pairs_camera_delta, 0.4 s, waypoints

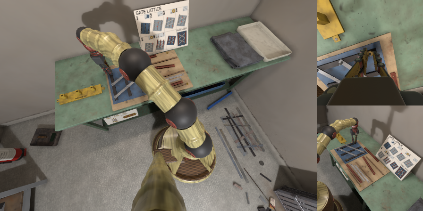R -377 -263 808, 0 34 94, -5 -94 34, 18. Base. Camera 713, 1 -36 -93

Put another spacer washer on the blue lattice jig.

position x=+1 y=+1 z=+3 rotation rx=+0.3 ry=-0.1 rz=+0.3 grip=-5 | base forward=+0 left=+0 turn_left=+0.0
